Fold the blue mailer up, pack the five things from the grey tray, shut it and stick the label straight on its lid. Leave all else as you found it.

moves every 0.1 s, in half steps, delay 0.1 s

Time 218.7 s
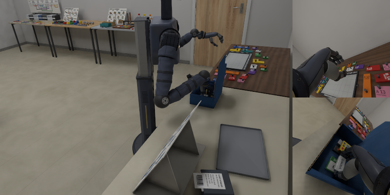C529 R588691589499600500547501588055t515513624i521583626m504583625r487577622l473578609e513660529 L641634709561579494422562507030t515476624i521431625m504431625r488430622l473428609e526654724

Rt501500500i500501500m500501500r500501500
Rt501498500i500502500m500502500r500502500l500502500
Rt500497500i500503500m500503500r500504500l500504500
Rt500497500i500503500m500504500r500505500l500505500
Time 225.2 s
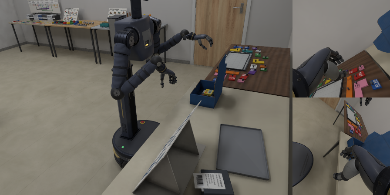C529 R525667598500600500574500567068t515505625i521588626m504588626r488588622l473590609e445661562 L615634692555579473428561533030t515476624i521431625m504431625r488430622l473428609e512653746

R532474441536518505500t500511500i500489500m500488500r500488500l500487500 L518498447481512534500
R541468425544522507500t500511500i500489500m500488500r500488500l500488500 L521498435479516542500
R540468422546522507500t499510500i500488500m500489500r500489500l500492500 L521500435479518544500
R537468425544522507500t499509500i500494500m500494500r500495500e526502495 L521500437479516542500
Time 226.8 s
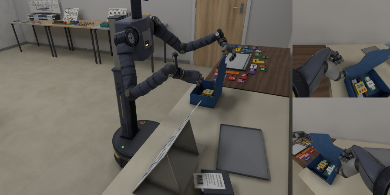C529 R567638552532566568592494462030t515524625i521570626m504569625r488570622l473572609e471658554 L637641636465566434412501548030t515476624i521431625m504431625r488430622l473428609e567641714

R586498478504528507500
R593514482501516504500 L501502502500500500500
R589522487
R556518494 L500500500
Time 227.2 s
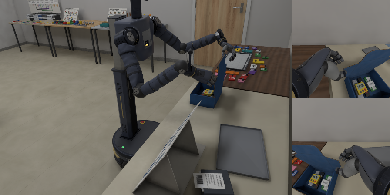C529 R586640548538566565587499451030t515524625i521570626m504569625r488570622l473572609e485654554 L637641637465566434412501548030t515476624i521431625m504431625r488430622l473428609e567642714

hold
hold
hold
hold
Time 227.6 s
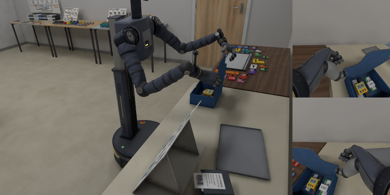C529 R588641548538566565587498450030t515524625i521570626m504569625r488570622l473572609e486653554 L637641637465566434412502548030t515476624i521431625m504431625r488430622l473428609e567642714

hold
R509514513 L494514486
R517528528502498501500 L485528473
R519534533 L481534467
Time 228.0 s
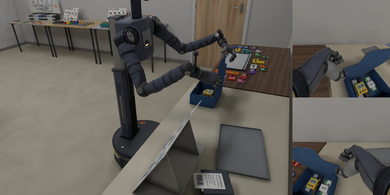C529 R590644551538566565587499451030t515524625i521570626m504569625r488570622l473572609e487654556 L635644634465566434412501548030t515476624i521431625m504431625r488430622l473428609e565643712

R520534531500498500500 L483532466
R519534533500496500500 L483532466500498500500
R520530531 L483530468
R516522524 L486524477
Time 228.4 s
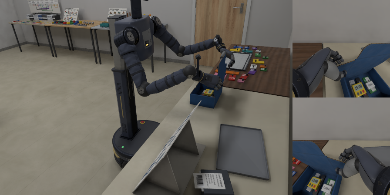C529 R595651558536566566588499453030t515524625i521570626m504569625r488570622l473572609e488656560 L632651627466566433412501547030t515476624i521431625m504431625r488430622l473428609e562647709

R510516516 L490516484499500502500
R503508509 L494508492
L499502498
hold
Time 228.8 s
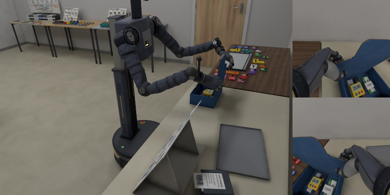C529 R596653560536566566588499453030t515524625i521570626m504569625r488570622l473572609e488657562 L630653624465566433412501547030t515476624i521431625m504431625r488430622l473428609e561648708

Rt500505500i500495500m500497501r500495500l500496500 Lt500497500i500504500m500504500r500504500l500504500
Rt500506500m500496501l500495500 Lt500496500i500505500m500505500r500505500l500505500
Rt500506500i500494500m500495500r500494500l500495500 Li500505500m500505500r500505500
Rt500505500i500494500m500494500r500494500l500495500 Lt500497500i500505500m500505500r500505500l500505500
Rt500505500i500494500m500494500r500494500l500495500 Lt500497500i500505500m500505500r500505500l500505500
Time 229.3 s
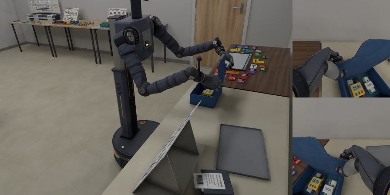C529 R596653560536566566588499453021t515529625i521565626m504566626r488565622l473567609e488657562 L630653624465566433412501547022t515473624i521435625m504435625r488435622l473433609e561648708

Rt500505500i500494500m500494500r500494500l500495500 Li500505500m500505500r500505500
Rt500505500i500494500m500494500r500494500l500495500 Lt500497500i500505500m500505500r500505500l500504500
Rt500505500i500494500m500494500r500494500l500495500 Lt500497500i500505500m500505500r500505500l499504500
Rt500506500i500493500m500494500r500494500l500494500 Lt500496500i500506500m500505500r500505500l499504500
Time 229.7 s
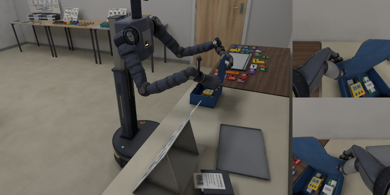C529 R596653560536566566588499453006t515536625i521557626m504557626r488556622l472560609e488657562 L630653624465566433412501547012t515469624i521442626m504442625r488442622l473439609e561648708

Rt500506499m500494499l500494500 Lt500496500i500506500m500505500r500505500l500505500
Ri500496498m500498499r500496499l500492500 Lt500496501i500505500m500505500r500505500l500505500
Rt501514495i499493497m500498498 Lt500496501l500505500
Rt502522490i499490495m501496497r501496498 Lt500495500i500502499l500503500
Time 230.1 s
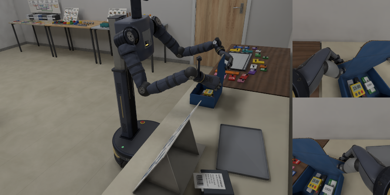C529 R596653560536566566588499453000t515538625i521552626m504553626r487552622l472552610e488657562 L630653624465566433412501547002t515465625i521448626m504448626r488448622l472445609e561648708

Rt503524489i499489495m501495497l501498499 Lt500497499i500503499r500502500l500503500
Rt503524490i499487495m500494498l501498499 Lt501490496i499508497m500503498r500504500l500505500
Lt502482493i499513495m500506497l500504500
Rm500495498 Lt502476490i498515494m501507496r501504498
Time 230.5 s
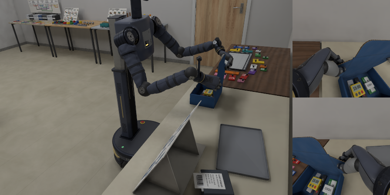C529 R596653560536566566588499453000t516540624i522552626m504552625r488552622l472550609e488657562 L630653624465566433412501547000t515463625i521449626m504449626r487450622l472449609e561648708

Lm501506497r501505498
hold
Lr500503498
Lr501504498
